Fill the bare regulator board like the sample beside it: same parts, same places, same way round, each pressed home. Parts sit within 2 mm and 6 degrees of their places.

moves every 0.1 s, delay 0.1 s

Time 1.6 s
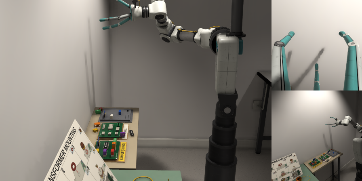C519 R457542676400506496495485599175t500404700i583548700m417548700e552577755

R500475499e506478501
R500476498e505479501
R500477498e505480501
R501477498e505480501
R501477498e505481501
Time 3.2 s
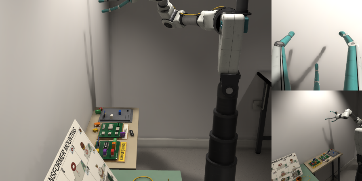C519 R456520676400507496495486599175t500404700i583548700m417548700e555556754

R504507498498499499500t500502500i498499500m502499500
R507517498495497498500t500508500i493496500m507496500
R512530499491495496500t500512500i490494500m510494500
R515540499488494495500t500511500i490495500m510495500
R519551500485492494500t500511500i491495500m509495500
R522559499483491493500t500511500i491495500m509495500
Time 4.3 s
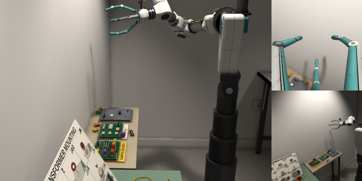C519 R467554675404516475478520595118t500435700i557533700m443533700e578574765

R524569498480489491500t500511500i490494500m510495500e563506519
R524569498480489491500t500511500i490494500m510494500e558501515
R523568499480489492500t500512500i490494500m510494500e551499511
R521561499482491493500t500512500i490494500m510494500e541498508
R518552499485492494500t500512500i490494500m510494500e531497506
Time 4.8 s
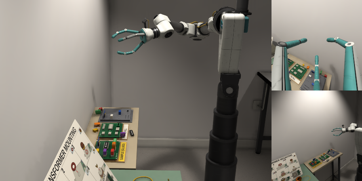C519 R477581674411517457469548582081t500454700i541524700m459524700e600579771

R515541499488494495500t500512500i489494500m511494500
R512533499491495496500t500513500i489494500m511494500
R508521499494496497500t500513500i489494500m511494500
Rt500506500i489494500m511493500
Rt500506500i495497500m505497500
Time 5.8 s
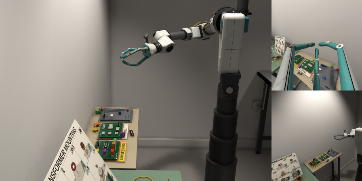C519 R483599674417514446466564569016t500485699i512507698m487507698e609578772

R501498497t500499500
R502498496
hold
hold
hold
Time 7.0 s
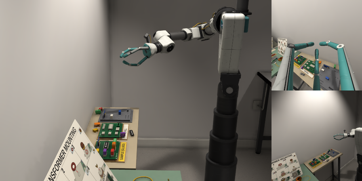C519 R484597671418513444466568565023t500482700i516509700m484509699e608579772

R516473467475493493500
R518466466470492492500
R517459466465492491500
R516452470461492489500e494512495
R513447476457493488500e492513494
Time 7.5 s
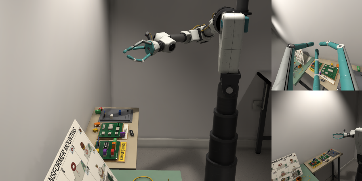C519 R490586658424499435469588535023t500482700i516509700m484509699e606584770

R508444485453494486500e490511494
R501443495450496485500e489512493
R493446506448498483500e488513492
R485452517447500481500e488515489
R477463527446503478500e489517489
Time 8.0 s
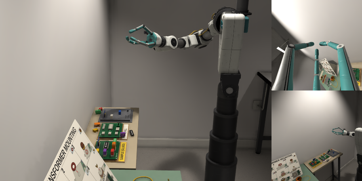C519 R493563654427472438487595473023t500482700i516509700m484509699e602591766

R469478535446505475500e489518487
R463496540447507472500e489520486
R459515543449509470500e490521485
R458535541452511467500e490521484
R461554537455512464500e491521483
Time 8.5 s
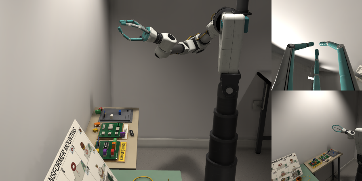C519 R480555669413464467509554416023t500482700i516509700m484509699e597598761

R466571530458513462500e491520483
R474584521462513461500e491519483
R483593511467513460500e491518483
R494597502472512459500e491516484
R504598493476510460500e491514485
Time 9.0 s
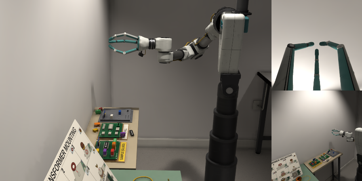C519 R466584684400500494506495400023t500482700i516509700m484509699e592606754

R514594487480508461500
R522588482483507463500
R528579479487505465500
R531570478489504468500e493508489
R532560479492503472500e494506492
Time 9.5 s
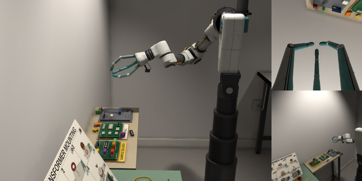C519 R471624680412548498485468406023t500482700i516509700m484509699e589612748

R530549480494502476500e495504494
R527539483496501480500
R523529486497500484500
R517519490498500489500
R510510494
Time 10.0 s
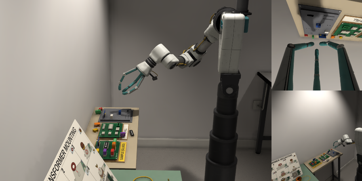C519 R483645672432573495472467410023t500482700i516509700m484509699e587615744

hold
hold
hold
R501499499
hold
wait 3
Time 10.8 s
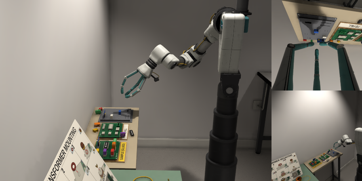C519 R486648671436576494470468410023t500482700i516509700m484509699e587615744

hold
R501499500
hold
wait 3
B500505503
B500517511
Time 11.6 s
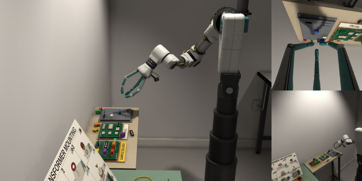C519 R486648671436576494470468410023t500482700i516509700m484509699e587615744

B499534522
B499548531
B498555535
B499554535
B499545530
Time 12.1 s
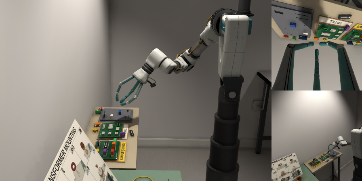C519 R480648638437576488479468408023t500482700i516509700m484509699e574616722

B499530522
B499513511
hold
hold
hold
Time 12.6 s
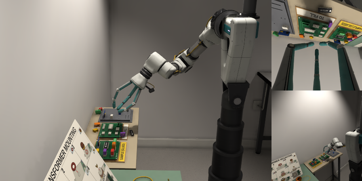C519 R478648620437576485483468407023t500482700i516509700m484509699e568614708

hold
hold
hold
hold
hold
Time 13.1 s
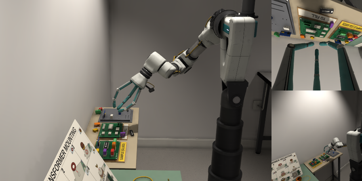C519 R478648621437576484484468407023t500482700i516509700m484509699e568615708

hold
hold
R499495499500502498500t500495500i504502500m496502500 B500500500
R495492498499506496500t500492500i507504500m493504500
R483495498498513491500m494503500
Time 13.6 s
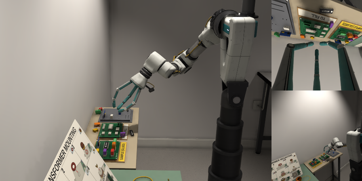C519 R478648621438577485482468407029t500479700i518510700m482510699e567615707

R470503498497519487500
R458516499497525484500
R450525499498528483500
R447533499499530484500
R448537499500530485500
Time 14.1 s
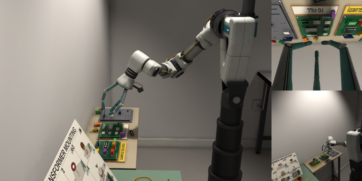C519 R465653622451587498452470418039t500474700i523513700m478513699e555617694

R454537499501528487500
R462533499502525490500
R474526499502520493500
R485519498502514495500
R493511499501509498500
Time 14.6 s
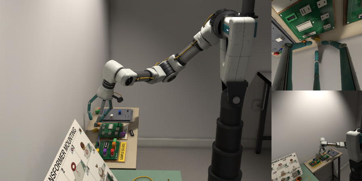C519 R449667623467594513422481440039t500474700i523513700m478513699e542616672

hold
hold
R501499499500500500500
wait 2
R500502499
R499507500500499500500
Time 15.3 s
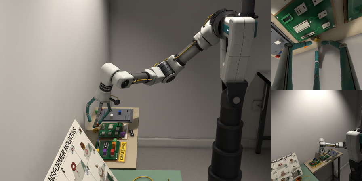C519 R448670623470594515419483444039t500474700i523513700m478513699e540616668

R499513500500498500500
R498517500
R499516500500498501500
R499514499500498501500
hold
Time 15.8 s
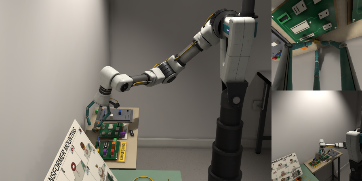C519 R447674623469594515420483443039t500474700i523513700m478513699e541617668

hold
hold
hold
hold
Rt500506500i495497500
hold
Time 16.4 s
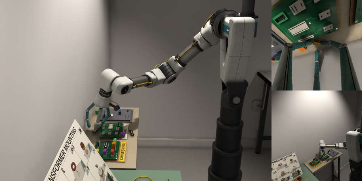C519 R447677623469594514421483441039t500474700i523513700m478513699e542617668

hold
hold
Rt500502500i497498499
Rt500503499i496497498
Ri495496498
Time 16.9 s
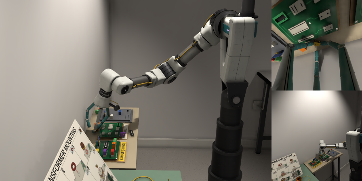C519 R447677623469594514421483441032t500480700i518511700m478513699e542617668

Rt500503499i495496498
Ri495495499
hold
hold
R501493499
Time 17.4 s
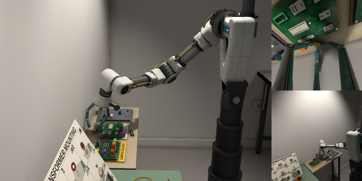C519 R447677623469594514421483441031t500480700i516510700m478513699e542617668

R501487499500501500500
R503480500498508499500
R507476500497516497500
R517475502495527496500e497500490
R527477504494536495500
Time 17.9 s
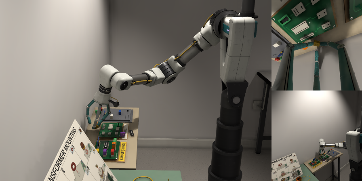C519 R448671623472595515415483450031t500480700i516510700m478513699e541617667

R537482506494542495500
R543486507495544495500
R545491507496543495500e515516486
R545494507497542495500e503499514
R546498507499542496500e490480542
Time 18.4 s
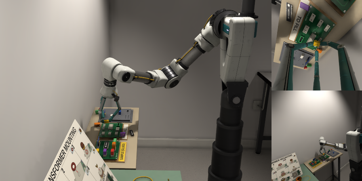C519 R464666626487597518401486503031t500480700i516510700m478513699e544621662

R548500509501543496500e482466558
R552504511503545495500e483464555
R553507511504546495500e488468546
R552510510505547495500e492475535
R548512508506547496500e496481526
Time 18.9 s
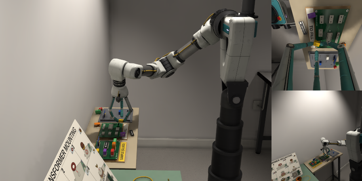C519 R484667630504597523419489558031t500480700i516510700m478513699e541612679

R541515507507544497500e496486518
R532517505508540498500e495487512
R522517503507531498500e494489507
R512516501506521499500e494490504
R506512500503512499500e496493502
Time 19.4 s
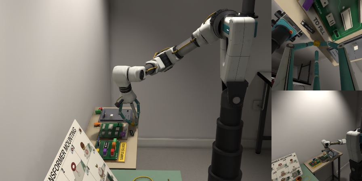C519 R498673632520594526460484590031t500480700i516510700m478513699e539606686

hold
hold
R501500500
hold
hold
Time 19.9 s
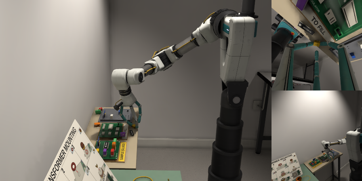C519 R499676632523594526466483592031t500480700i516510700m478513699e538605687

hold
R501500499
R501501499e497495503
R501503499500501501500e495492505
Re495490505
R500502499
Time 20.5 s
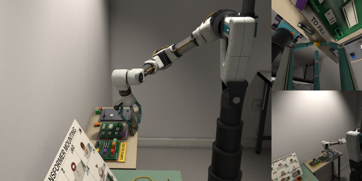C519 R499676632523594526466483593031t500480700i516510700m478513699e537604687

R500500499
hold
hold
hold
Rt500488500i510506500
Rt500486499i514508499
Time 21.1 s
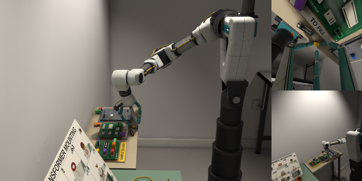C519 R499677632522594526467483593031t500480700i516510700m478513699e537602688

Rt500486499i514508499
Rt500500501i502501500
Rt500506501i497497502
Rt500507500i492494503
Rt500507500i491493503
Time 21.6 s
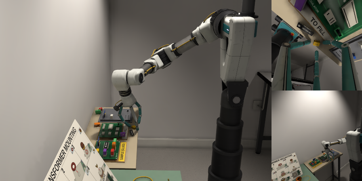C519 R499677632522594526467483593045t500469700i526516699m478513699e537602688

Rt500503500i496497500
Rt500501500i500500498
Rt500498500i505503497
Rt500499500i504503499
hold
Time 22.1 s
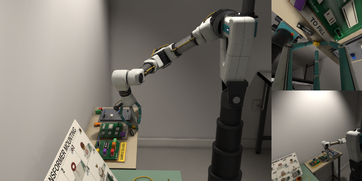C519 R499677632522594526467483593037t500474700i520511699m478513699e537602688

hold
R501495499e497495503
R501492498e494490504
R500489498e492486505
R500489498e492486504
R500492499
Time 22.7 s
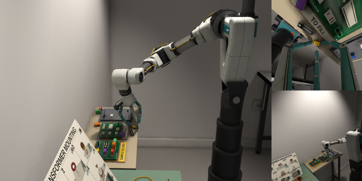C519 R499675632522594526467483593039t500474700i523513699m478513699e535600689

hold
hold
hold
R502497500498501503500t500502500i499499500m501500500
R503495501495501507500t500505499i494497499m506497499
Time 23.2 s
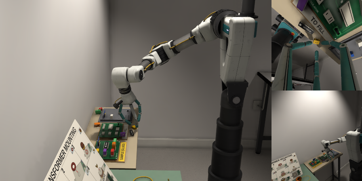C519 R499674632522594526467483593039t500474700i523513699m478513699e534598689

R507492503490503514500t500501500i499499500m501500500
R510491505485505521500
R514492508480506527500
R517494510476507531500m499500500
R519496511473508533500
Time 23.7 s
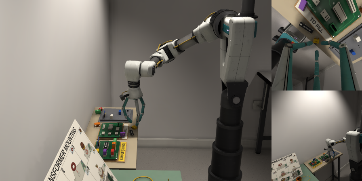C519 R500672633500600509475492597036t500475699i521512699m479512699e544598703

R519497511471508533500
R518499510470507533500e596484562
R517501509471506531500
R515501507475504526500
R513502504480502520500e563489523
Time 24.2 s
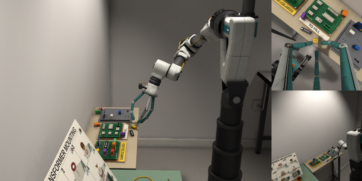C519 R503671636457587475484520597036t500475700i521512699m479512699e578596728

R510503501485501516500e556501511
R508504500487501513500e554511502
R506504501490502510500e551516496
R505503502492502508500e542513495
Re528508496
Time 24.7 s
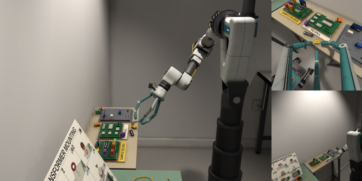C519 R505671635441570461481535592036t500475700i521512699m479512699e600597732

hold
hold
hold
hold
Rm508496500
Rm521488492
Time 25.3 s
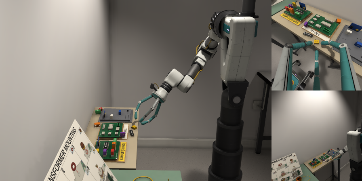C519 R506672636438567459480537591036t500475700i521512699m479512699e607599731

Rm521488492
Rm521488490
Rm518490489
Rm513492490
Rm507496494
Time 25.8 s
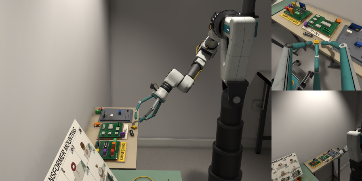C519 R506672636438567459481537591027t500475700i521512699m509495687e607599731

hold
hold
R499502497
R497506496e504509494
R494510494500501500500e507518488
R493513492500502500500e511525483
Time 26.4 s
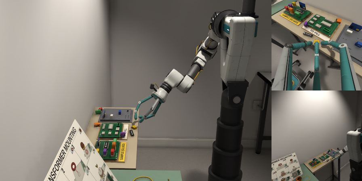C519 R505673636438567459481537591032t500475700i521512699m516491681e607600730

R492515492500503500500e512528480
R492516492e512528478
R492514493500503500500e511524480
R494511494e509519483
R496506495
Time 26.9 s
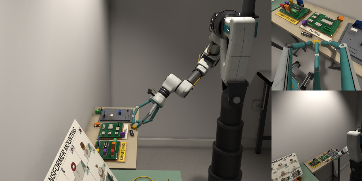C519 R502678633437567461483537591032t500475700i521512699m516491681e611611723

hold
hold
R501500499
hold
hold
Rt500507500i496498500
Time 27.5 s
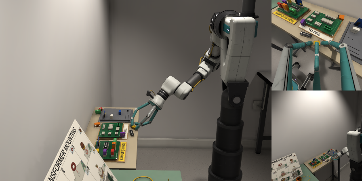C519 R501680632436567462484538591032t500475700i521512699m516491681e612614719

hold
hold
Rt500502500
Rt500503499i497498500
Rt500504499i496497500
Rt500505499i495496500
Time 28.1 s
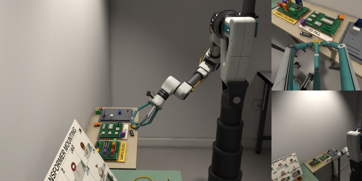C519 R501680632436567461484538591026t500482699i518511700m516491681e612614719

Ri495496500
Ri494495499
Ri494494497
hold
hold
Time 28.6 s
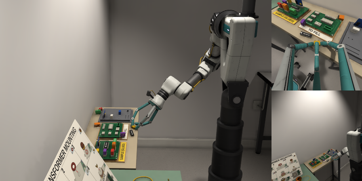C519 R501680632436567462484538591025t500483700i517510700m516491681e612614719

hold
R501494499
R500489499501499501500e503498502
R499483498505496503500e502499501
R498482497511492505500e500501499
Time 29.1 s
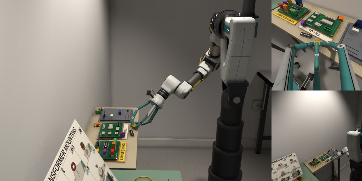C519 R501679632436567462484537591024t500482700i517511700m516491681e612614720

R493481494519486509500e491502498
R489482491526481512500
R484484488530477513500
R481485486533474513500
R478487484533473513500
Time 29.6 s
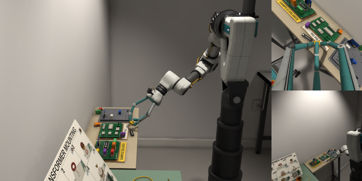C519 R497672630435569467461507592024t500482700i517511700m516491681e607616718

R477489483534473512500
R476490482534473512500
R475490482534473511500e450497490
R474491481534472510500e449495489
R473491481534472509500e448493488
